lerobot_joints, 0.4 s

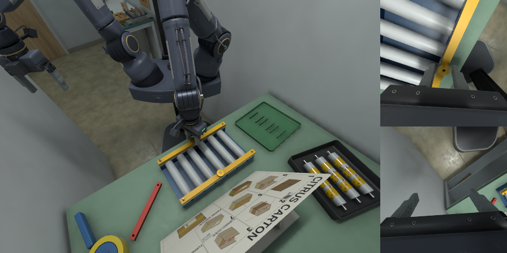R joints 15 -2 -4 101 -20 75 -15, 342 -392 1129, 0 0 -100, 0 100 0, 110. L joints -49 56 -43 111 30 33 132, 412 90 878, 0 0 -100, -64 -77 0, 36. Torso joints 563. Base. Camera 810 135 1454, -63 -8 -78, -1 100 -9
{"right_j1.pos": 15.3, "right_j2.pos": -2.1, "right_j3.pos": -3.6, "right_j4.pos": 100.9, "right_j5.pos": -19.7, "right_j6.pos": 75.3, "right_j7.pos": -14.8, "right_grip.pos": 100, "left_j1.pos": -49.0, "left_j2.pos": 55.9, "left_j3.pos": -43.2, "left_j4.pos": 111.2, "left_j5.pos": 30.2, "left_j6.pos": 32.8, "left_j7.pos": 132.0, "left_grip.pos": 32, "t1.pos": 563.0, "forward.pos": 0.0, "left.pos": 0.0, "turn_left.pos": 0.0}

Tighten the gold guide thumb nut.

{"right_j1.pos": 15.3, "right_j2.pos": -2.1, "right_j3.pos": -3.6, "right_j4.pos": 100.9, "right_j5.pos": -19.7, "right_j6.pos": 75.3, "right_j7.pos": -14.8, "right_grip.pos": 100, "left_j1.pos": -49.1, "left_j2.pos": 55.9, "left_j3.pos": -43.3, "left_j4.pos": 111.1, "left_j5.pos": 30.2, "left_j6.pos": 33.0, "left_j7.pos": 132.2, "left_grip.pos": 0, "t1.pos": 563.0, "forward.pos": 0.0, "left.pos": 0.0, "turn_left.pos": 0.0}
